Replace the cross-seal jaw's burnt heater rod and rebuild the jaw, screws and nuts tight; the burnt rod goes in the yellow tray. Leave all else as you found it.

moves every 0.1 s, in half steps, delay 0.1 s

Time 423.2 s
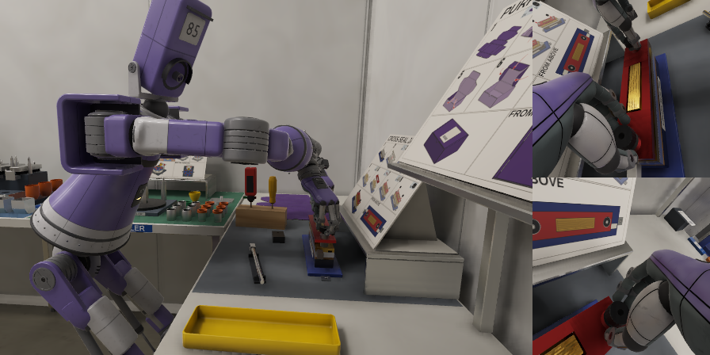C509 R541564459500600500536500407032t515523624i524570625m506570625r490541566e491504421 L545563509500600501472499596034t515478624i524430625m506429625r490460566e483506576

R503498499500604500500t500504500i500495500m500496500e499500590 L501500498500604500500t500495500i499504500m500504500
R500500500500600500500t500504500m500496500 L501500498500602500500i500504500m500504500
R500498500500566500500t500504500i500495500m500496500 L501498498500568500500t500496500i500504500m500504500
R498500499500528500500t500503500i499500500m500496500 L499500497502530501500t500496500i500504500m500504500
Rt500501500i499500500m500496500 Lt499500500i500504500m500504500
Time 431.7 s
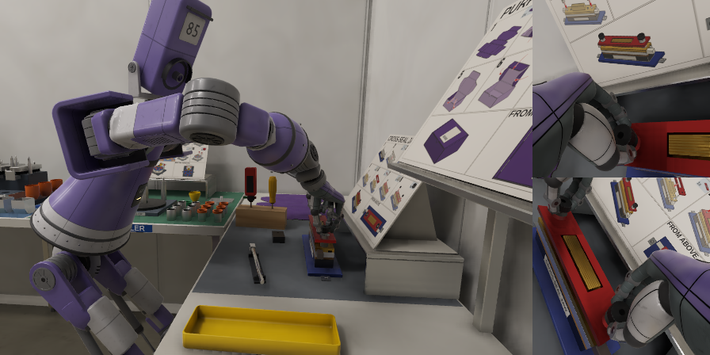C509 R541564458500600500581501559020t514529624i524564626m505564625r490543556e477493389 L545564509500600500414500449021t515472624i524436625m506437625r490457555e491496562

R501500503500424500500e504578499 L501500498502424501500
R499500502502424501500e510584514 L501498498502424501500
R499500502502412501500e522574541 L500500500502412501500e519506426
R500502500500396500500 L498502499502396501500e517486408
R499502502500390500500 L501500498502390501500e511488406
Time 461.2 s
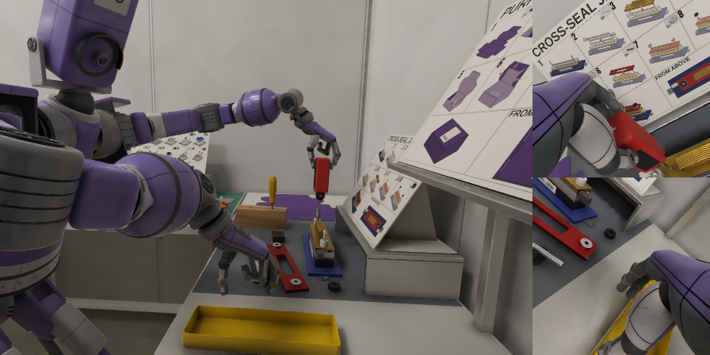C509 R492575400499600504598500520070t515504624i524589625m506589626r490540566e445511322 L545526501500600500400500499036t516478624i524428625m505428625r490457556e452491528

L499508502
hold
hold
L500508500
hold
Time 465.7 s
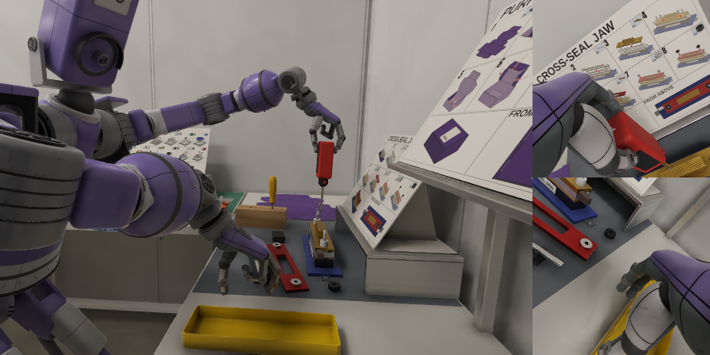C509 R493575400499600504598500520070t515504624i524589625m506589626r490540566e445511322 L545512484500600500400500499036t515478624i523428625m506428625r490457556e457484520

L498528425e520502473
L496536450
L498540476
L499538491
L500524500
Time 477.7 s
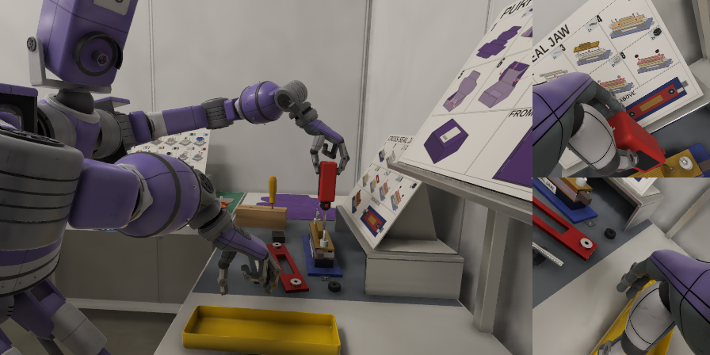C509 R492575400499600504598500520070t515504624i524589625m506589626r490540566e445511322 L543525467501600500400501500036t515479624i524428625m506428625r490457556e461488516

hold
hold
hold
hold
hold
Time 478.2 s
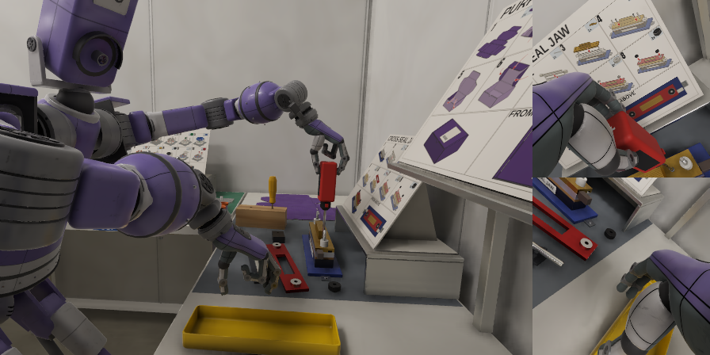C509 R492575400499600504598500520070t515504624i524589625m506589626r490540566e445511322 L543525467501600500400501500036t515479624i524428625m506428625r490457556e461488516

hold
hold
hold
hold
hold
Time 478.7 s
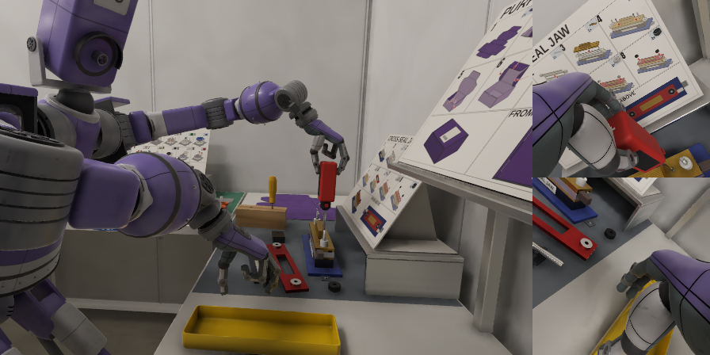C509 R492575400499600504598500520070t515504624i524589625m506589626r490540566e445511322 L543525467501600500400501500036t515479624i524428625m506428625r490457556e461488516

hold
hold
hold
hold
hold
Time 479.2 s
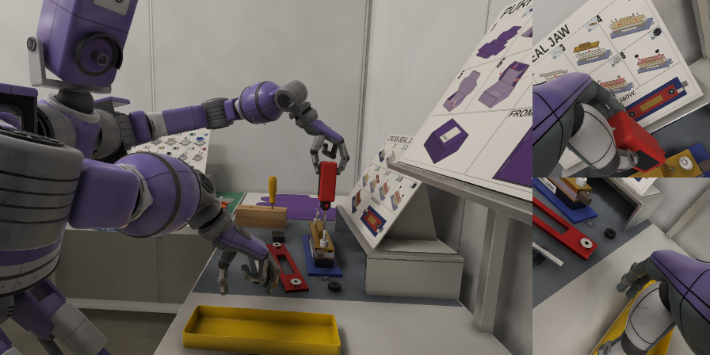C509 R492575400499600504598500520070t515504624i524589625m506589626r490540566e445511322 L543525467501600500400501500036t515479624i524428625m506428625r490457556e461488516

hold
hold
hold
hold
hold
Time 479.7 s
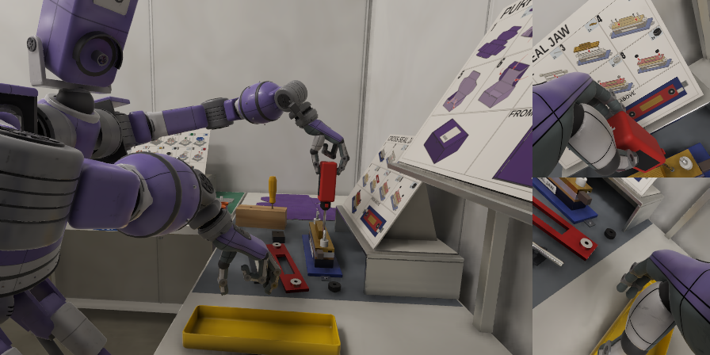C509 R492575400499600504598500520070t515504624i524589625m506589626r490540566e445511322 L543525467501600500400501500036t515479624i524428625m506428625r490457556e461488516

hold
hold
hold
hold
hold
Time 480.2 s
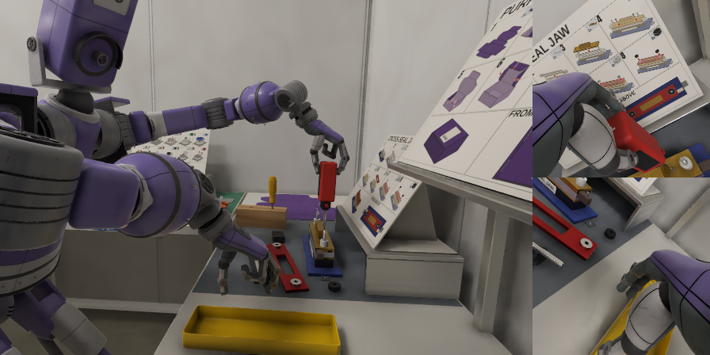C509 R492575400499600504598500520070t515504624i524589625m506589626r490540566e445511322 L543525467501600500400501500036t515479624i524428625m506428625r490457556e461488516

hold
hold
hold
hold
hold
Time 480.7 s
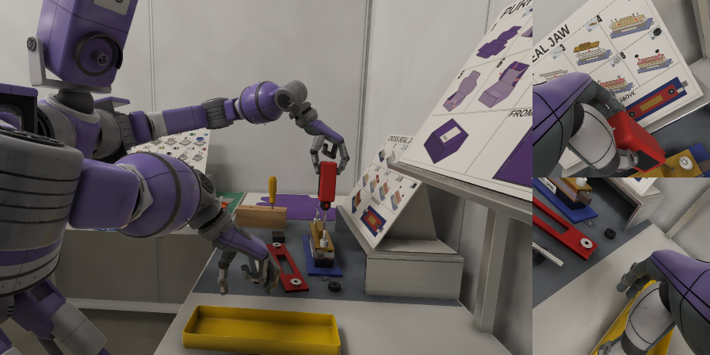C509 R492575400499600504598500520070t515504624i524589625m506589626r490540566e445511322 L543525467501600500400501500036t515479624i524428625m506428625r490457556e461488516

hold
hold
hold
hold
hold
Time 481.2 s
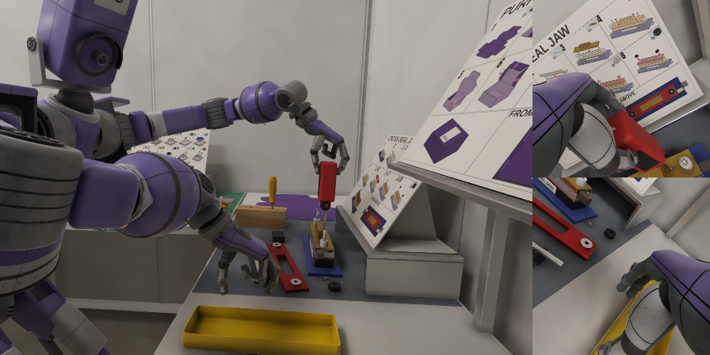C509 R492575400499600504598500520070t515504624i524589625m506589626r490540566e445511322 L543525467501600500400501500036t515479624i524428625m506428625r490457556e461488516

hold
hold
hold
Lt505460485m500519493
hold
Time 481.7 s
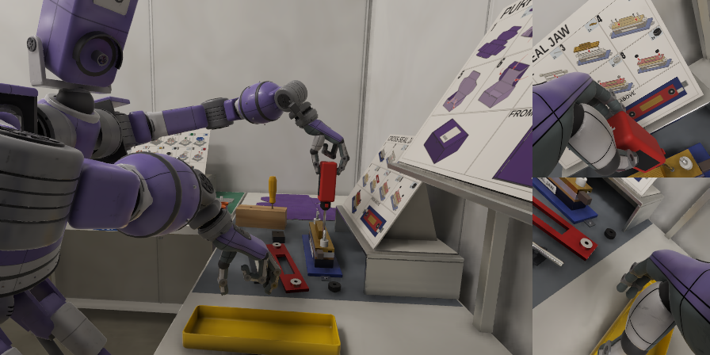C509 R492575400499600504598500520070t515504624i524589625m506589626r490540566e445511322 L543525467501600500400501500036t515479624i524428625m506428625r490457556e461488516

hold
hold
hold
Lt505461485i496521493
hold
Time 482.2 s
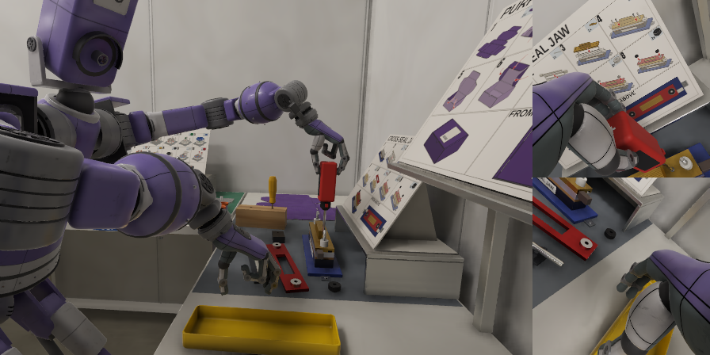C509 R492575400499600504598500520070t515504624i524589625m506589626r490540566e445511322 L543525467501600500400501500036t515479624i525428625m507428625r490457556e461488516

hold
Lt505459484i498522493
Lt505457482i498523493m499520492
Li498524493m499521492
hold
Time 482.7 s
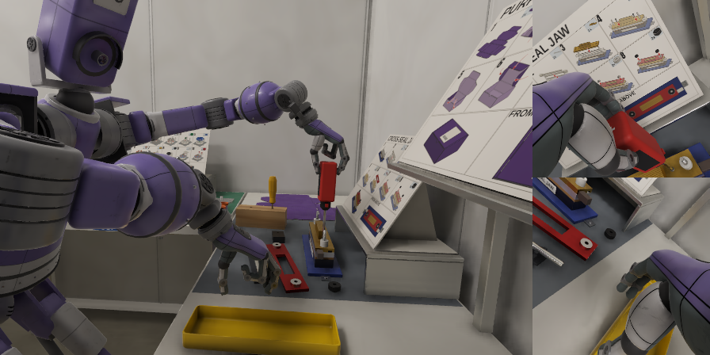C509 R492575400499600504598500520070t515504624i524589625m506589626r490540566e445511322 L543525467501600500400501500036t515478624i523428625m506428625r490457556e461488516

Lt506457482
hold
hold
Lt505458483i498523493m500520492
hold
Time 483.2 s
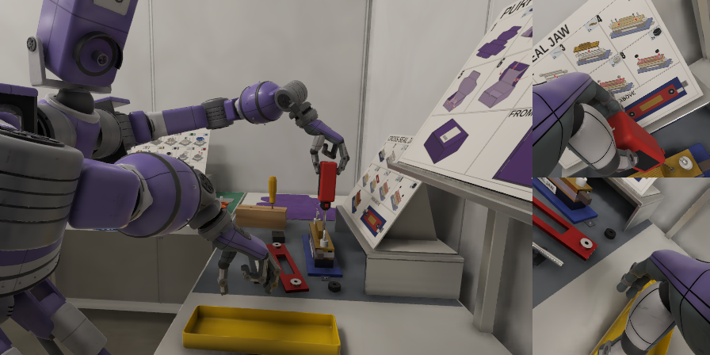C509 R492575400499600504598500520070t515504624i524589625m506589626r490540566e445511322 L543525467501600500400501500036t515478624i523428625m506428625r490457556e461488516

hold
hold
hold
hold
Lt505459484
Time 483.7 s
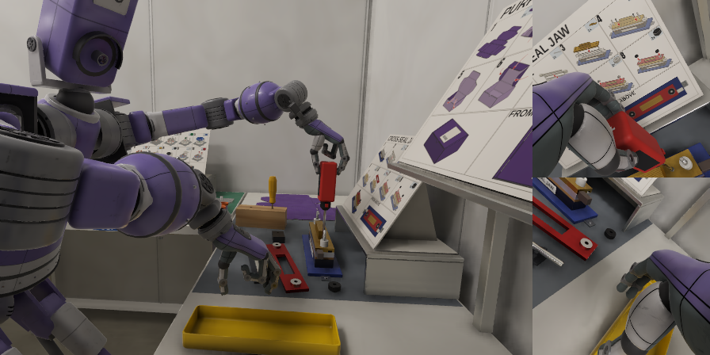C509 R492575400499600504598500520070t515504624i524589625m506589626r490540566e445511322 L543525467501600500400501500036t514478624i523428625m507428625r490457556e461488516

hold
hold
hold
hold
hold
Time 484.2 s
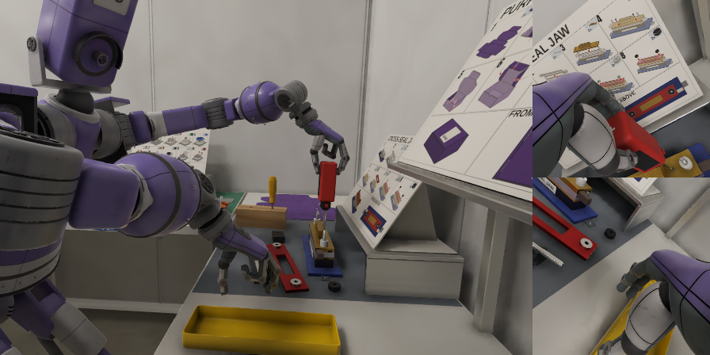C509 R492575400499600504598500520070t515504624i524589625m506589626r490540566e445511322 L543525467501600500400501500036t514478624i523428625m507428625r490457556e461488516

hold
L499498502
L499480502
L499462504e494478498
L490448511i498522493m499519493
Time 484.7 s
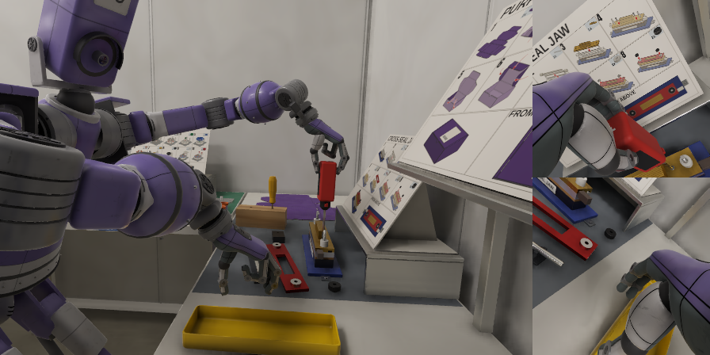C509 R493576400499600504598500520070t515504624i524589625m506589626r490540566e445511322 L543525468500600500400500500036t515479624i523428625m507428625r490457556e461487515

L472444533500502500500
L454448554500504500500
L435466571500504500500t505460485
L420486578500504500500
L414496578499504502500e419514576
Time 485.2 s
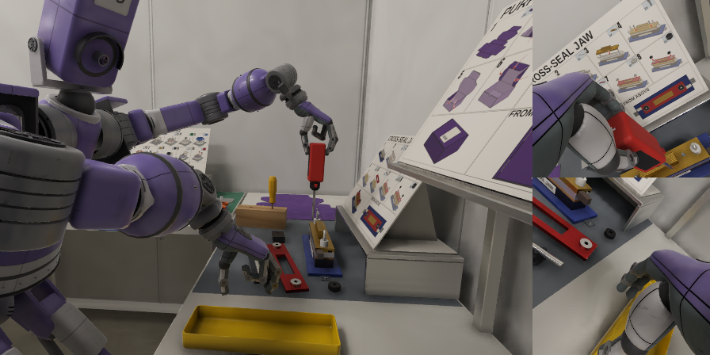C509 R493575400499600504598500520070t515504624i524589625m506589626r490540566e445511322 L535512478500600500400500502036t515479624i524428625m507428625r490457556e453484524

L414498578499506502500
L411498580t505461485i498521494m499518493
L411500580499504502500
L414498578499504502500
L415500581499506502500
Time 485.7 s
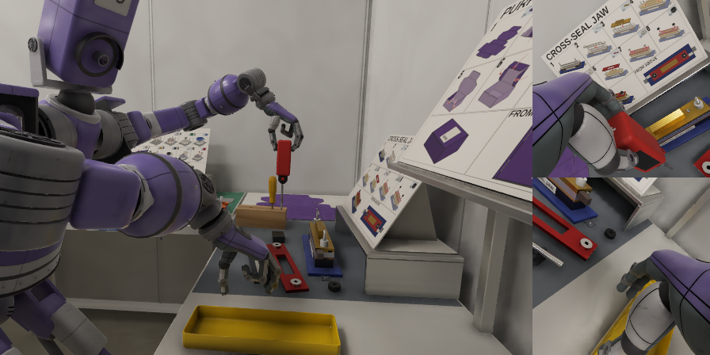C509 R493575400499600504598500520070t515504624i524589625m506589626r490540566e445511322 L513512498501600500400501506036t515479624i524428625m507428625r490457556e432490542

L420500587499506502500
L426504591499506502500
L441508598
L455512607502504501500
L473514609502506501500
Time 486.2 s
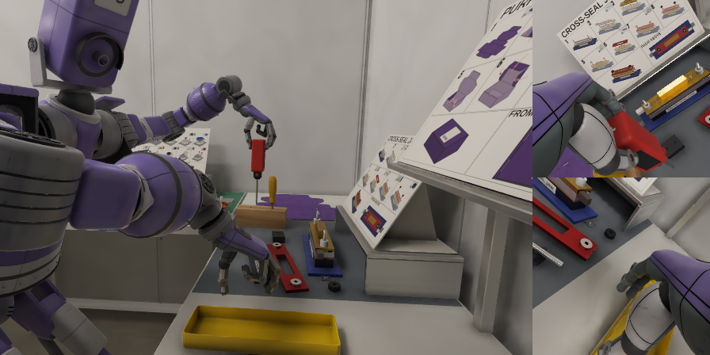C509 R493575400499600504598500520070t515504624i524589625m506589626r490540566e445511322 L494513522500600499401500510036t515479624i524428625m507428625r490457556e409500551

L483518611
L490518609499504502500
L493520599500504500500
L497524571
L498528537
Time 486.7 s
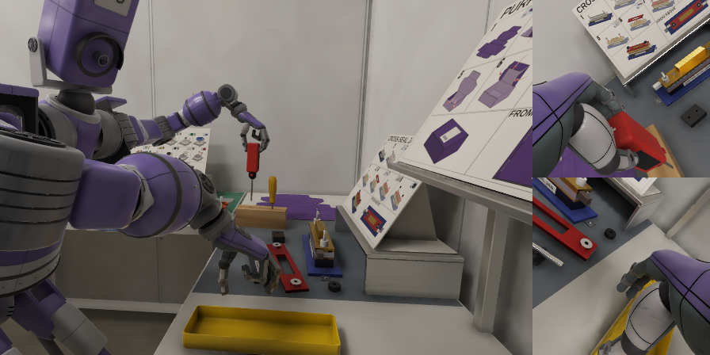C509 R493575400499600504598500520070t515504624i524589625m506589626r490540566e445511322 L490518550500600499401500515036t515479624i524428625m507428625r490457556e401504552

L499518515502500501500
hold
hold
hold
hold
L501498498
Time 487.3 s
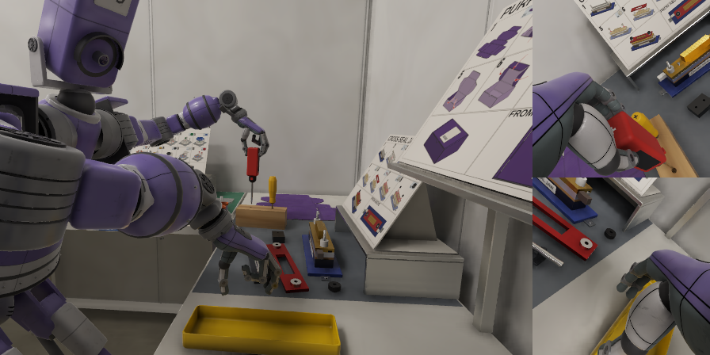C509 R493576400499600504598500520070t515504624i524589625m506589626r490540566e445511322 L490522555500600500401500515036t515479624i524428625m507428625r490457556e400504552

hold
L501498498
hold
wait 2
L497506503
L496514507
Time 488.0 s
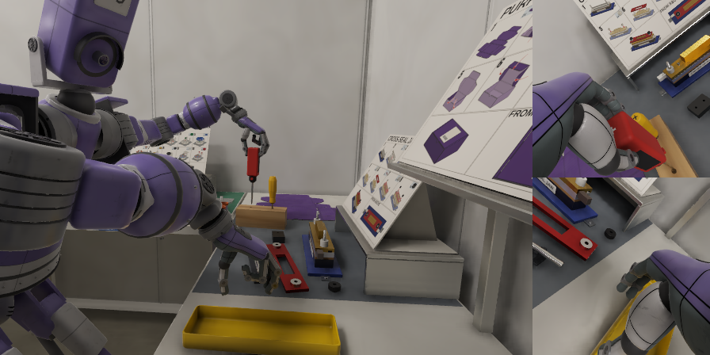C509 R493576400499600504598500520070t515504624i524589625m506589626r490540566e445511322 L490522555500600500401500515036t515479624i524428625m507428625r490457556e400504552

L496520505
L499518502
L500518500
L500518500
hold
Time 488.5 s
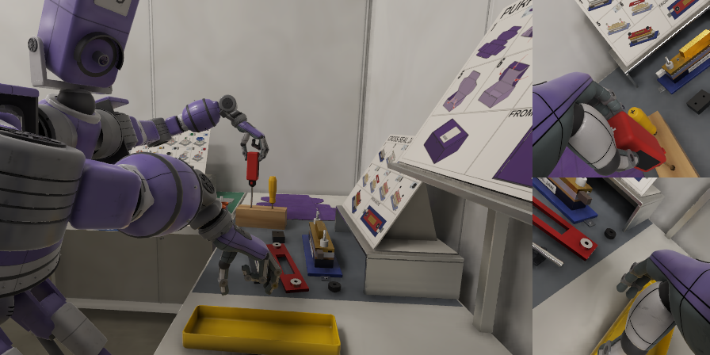C509 R493576400499600504598500520070t515504624i524589625m506589626r490540566e445511322 L489527556500600500401500515036t515479624i524428625m507428625r490457556e398505552

hold
hold
L499514497
L499530497
L496540499
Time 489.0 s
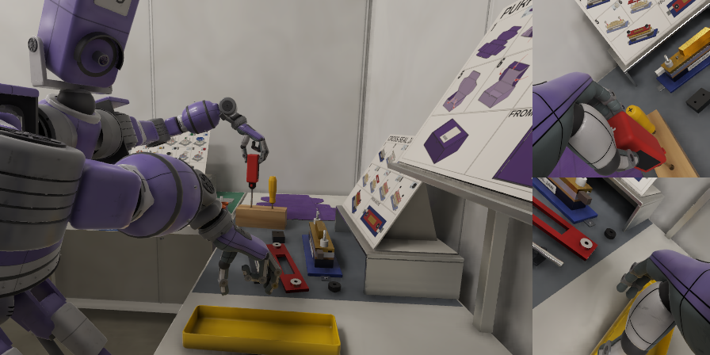C509 R493576400499600504598500520070t515504624i524589625m506589626r490540566e445511322 L489529556500600500401500515036t515479624i524428625m507428625r490457556e397505552

L496542499
L498540499
L499534497t503470491i498516496m499514496
L498522499t501489498i499505499m500505499
Lt500501500i500499500m500499500
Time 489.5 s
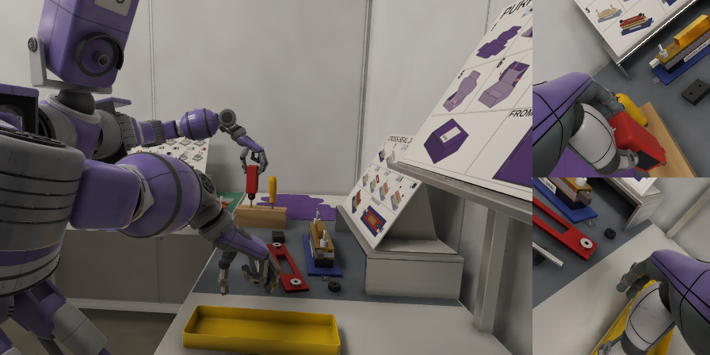C509 R493576400499600504598500520070t515504624i524589625m506589626r490540566e445511322 L489540555500600500401500515036t515479624i524428625m507428625r490457556e394506552

Lt500501500i500499500m500499500
Lt500501500i500498500m500498500
Lt500501500i500498500m500498500
Lt500506500i500494500m500494500r500501502
Lt500510500i500490500m500490500r500501505
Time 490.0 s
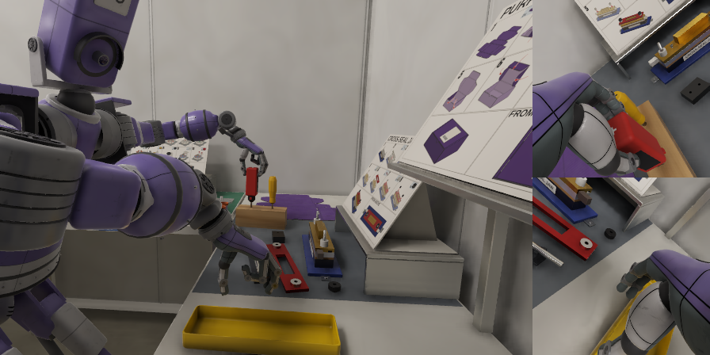C509 R493576400499600504598500520070t515504624i524589625m506589626r490540566e445511322 L489541555500600500401500515042t515482625i524425625m507425625r490457556e393506552

Lt500508500r500501505
Li500496500m499496500r500501505
Lr500501505
Lt500499500r500501505
L500496500t500499500
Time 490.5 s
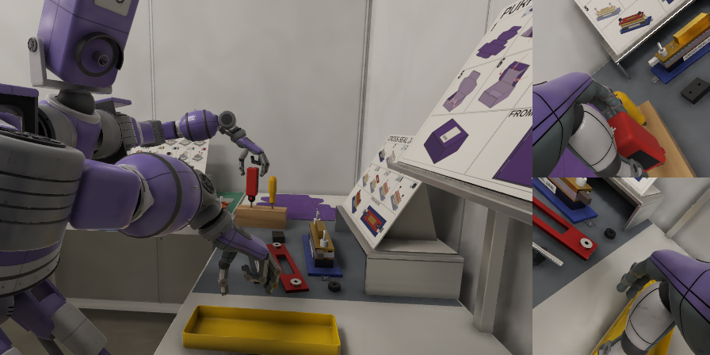C509 R493576400499600504598500520070t515504624i524589625m506589626r490540566e445511322 L489541555500600500401500515060t515491625i524416625m506416625r490459563e393506552

L500476500
L500452500t500503500i500497500m500497500
L500436500496494501500t500509500i500491500m500491500
L499434502493488502500t500510500i500490500m500490500
L499446502489478502500
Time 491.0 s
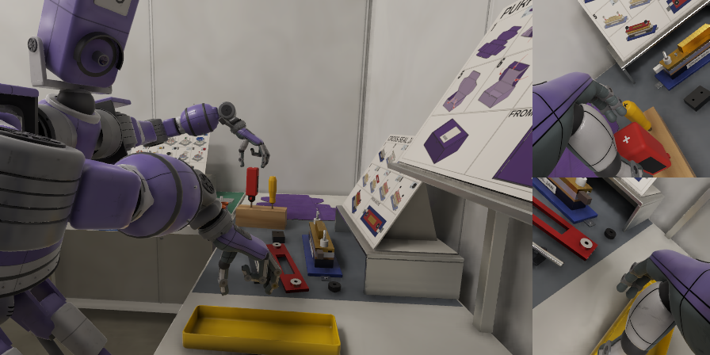C509 R493576400499600504598500520070t515504624i524589625m506589626r490540566e445511322 L489531555500600498401500512069t515495625i524411626m506411626r490460566e395505552

L496464505486470504500
L492478506484468503500
L485484507484466503500e493506502
L480492510485466501500e485510501
L475496512485466501500e477510500
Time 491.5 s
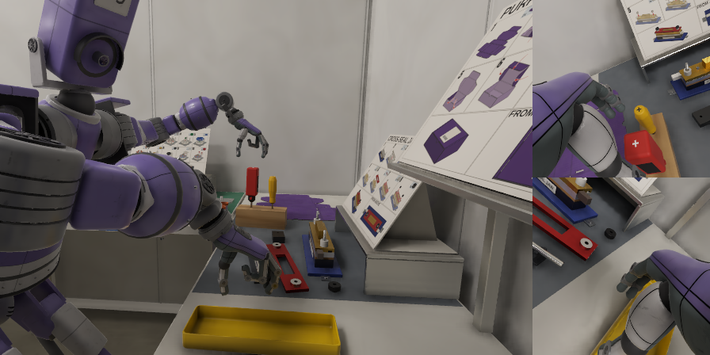C509 R493576400499600504598500520070t515504624i524589625m506589626r490540566e446511322 L486523556499599485401497485079t515500625i524406625m506406625r490460566e396505552

L475502512484468499500e472510497
L477508511484468497500e470510494
L480512510484468497500e468514495
L483516507485466495500
L488524504486466493500
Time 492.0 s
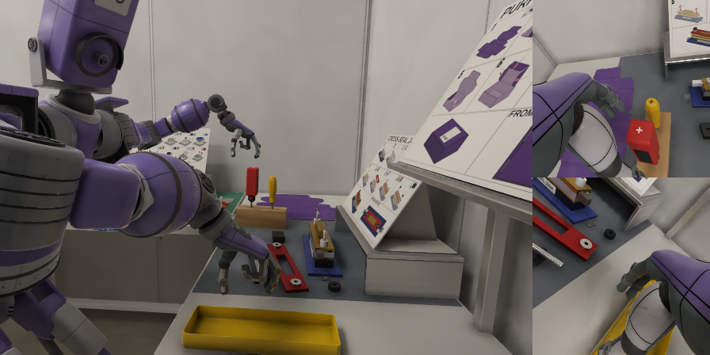C509 R493575400499600504598500520070t515504624i524589625m506589626r490540566e445511322 L481524559508596472410495458079t515500625i524406625m506406625r490460566e389508551

L490526503487468489500
L490528503487468489500
L492530504487468489500
L493530502485468488500e468520489
L493530502485466488500
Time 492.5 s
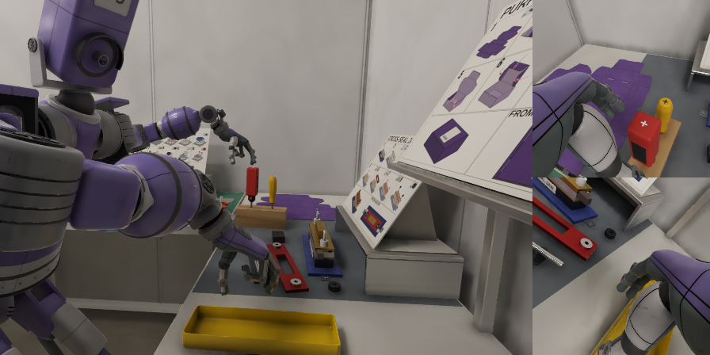C509 R493575400499600504598500520070t515504624i524589625m506589626r490540566e445511322 L479531560525590465425495434079t515500625i524406625m506406625r490460566e379511549

L493530502487466489500
L492530499489468490500
L492530499487468489500
L493530502487468489500
L493530502487468489500
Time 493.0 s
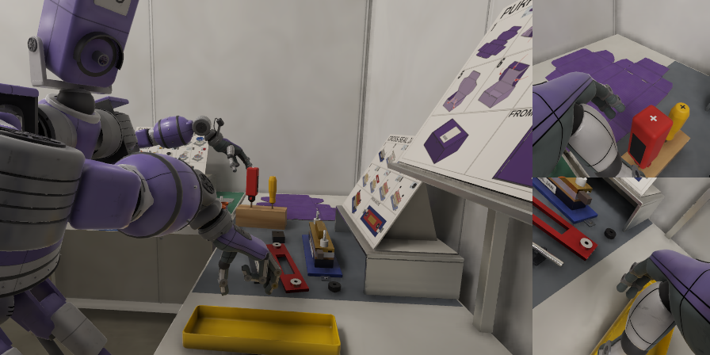C509 R493576400499600504598500520070t515504624i524589625m506589626r490540566e445511322 L478539560545582465448491415079t515500625i524406625m506406625r490460566e371515546

L494530500487468489500e480518489
L492530499487466489500e487522489
L494530500487466489500
L494530500487468489500
L494528500489470490500
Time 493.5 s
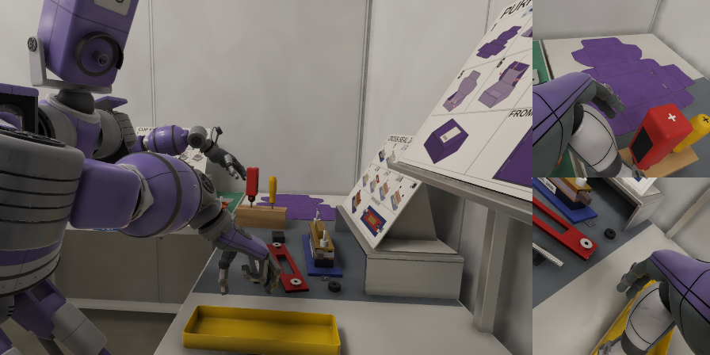C509 R493575400499600504598500520070t515504624i524589625m506589626r490540566e445511322 L477546560562573471474484405079t515500625i524406625m506406625r490460566e366519544

L496516499492482493500
hold
hold
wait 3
L499502502
hold
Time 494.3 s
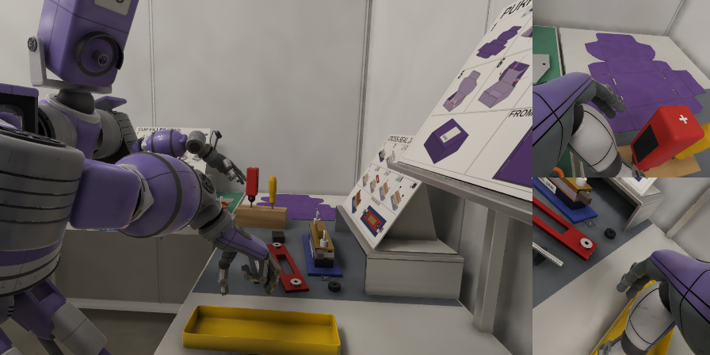C509 R493576400499600504598500520070t515504624i524589625m506589626r490540566e445511322 L476549560568569475483481403079t515500625i524406625m506406625r490460566e365521543

L499502502
hold
hold
L512512496
L524522491
L531530490
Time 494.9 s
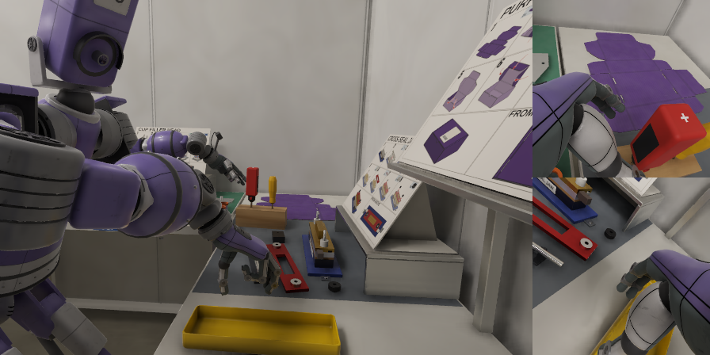C509 R492575400499600504598500520070t515504624i524589625m506589626r490540566e445511322 L478551560567569475483481403079t515500625i524406625m506406625r490460566e365521543

L531532490
L531532490e532506511
L529530489
L527528490
L524524491
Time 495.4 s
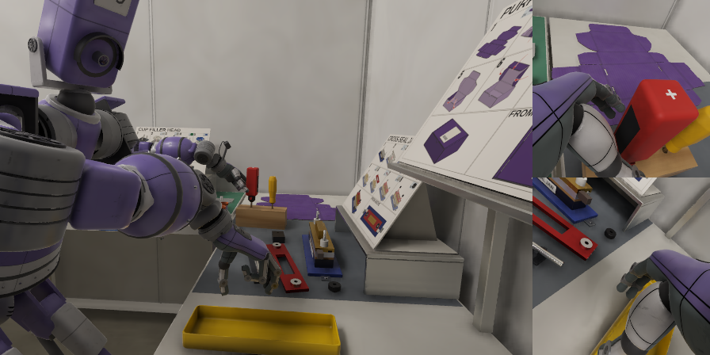C509 R493576400499600504598500520070t515504624i524589625m506589626r490540566e446511322 L486559557567569474483481403079t515500625i524406625m506406625r490460566e373521546

L515516494
hold
hold
Lt500498500i500503500m500503500
Lt500493500i500508500m500508500
Lt500489500i500512500m500512500
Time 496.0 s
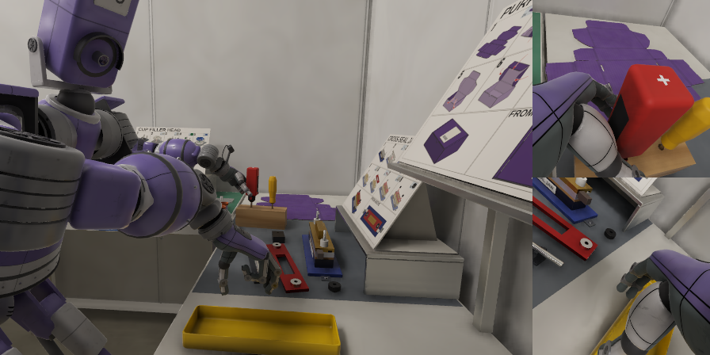C509 R493575400499600504598500520070t515504624i524589625m506589626r490540566e445511322 L488561556568569475483481403079t515500625i524407625m506407625r490460566e376521547

Lt500489500i500512500m500512500
Lt500490500i500511500m500511500
Lt500491500i500505500m500501500
Lt500502500i500504500m500498500
Lt500496500i499502500m500504499r500500499
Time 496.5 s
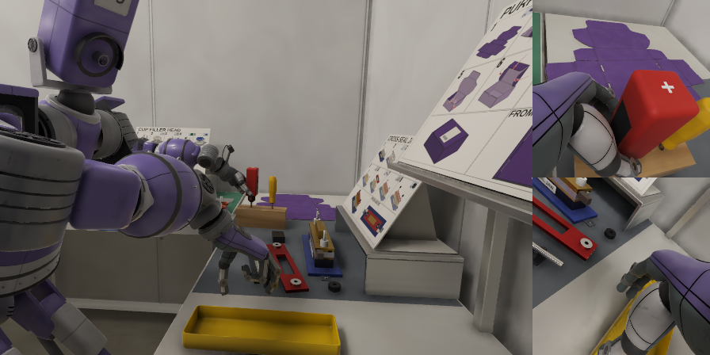C509 R493576400499600504598500520070t515504624i524589625m506589626r490540566e445511322 L488561556568569475483481403051t515487625i524423626m506420626r490460566e376521547

Lt501490499i499506499m500511498r500500497
Lt501480496i499509498m500514497
Lt501485498i500506499m500509498
Lt499499500i500499500m500498500r500500501
Lt499506501i500496501m500493501r500500502
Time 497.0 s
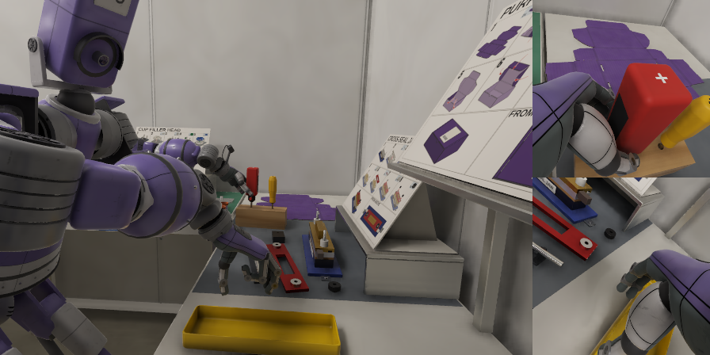C509 R493576400499600504598500520070t515504624i524589625m506589626r490540566e445511322 L488561556567569475483481403039t516481624i523428625m506427624r490460563e376521547

Lt499507500i500495500m500492501
Lt500506500i500495501m500493501
Lt500507500i500491500m500494500r500500501
Lt500509500i500487500m500491500
Lt500506500m500494500
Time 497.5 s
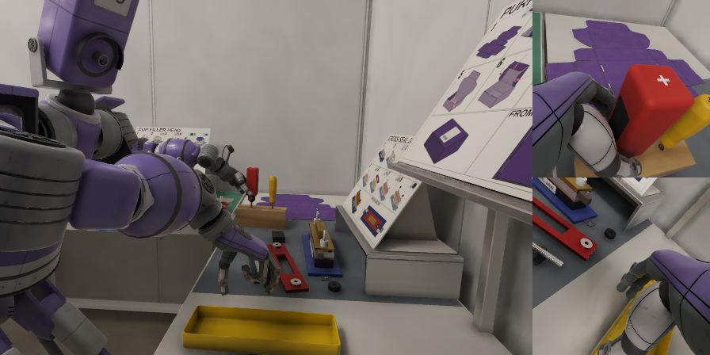C509 R493576400499600504598500520070t515504624i524589625m506589626r490540566e446511322 L488561556568569475483481403055t515489625i523421626m506417625r490460565e376521547

Lt500504500m500496500
hold
hold
hold
L484482505
L466466512
